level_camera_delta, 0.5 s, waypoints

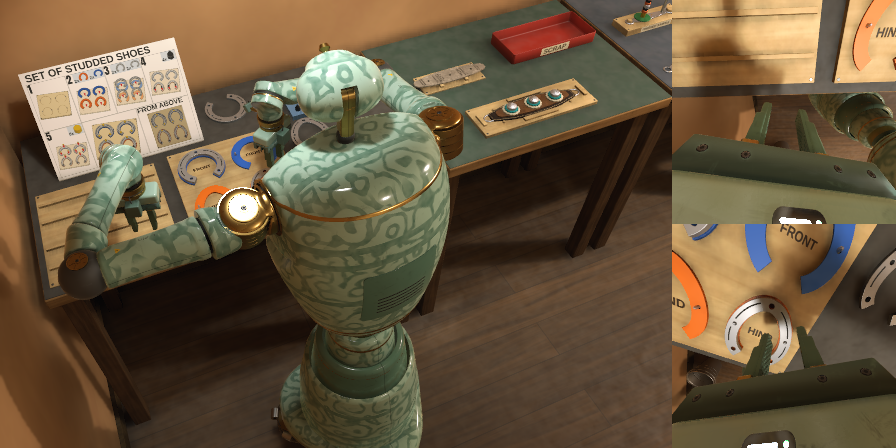R -179 1228 1261, 0 100 -1, 49 1 87, 35. L -471 1178 987, 1 100 0, 99 -1 14, 35. Base. Camera 1303, -1 77 64, 100 1 0

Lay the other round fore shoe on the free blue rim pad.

R500500500 L500500500 B494487549
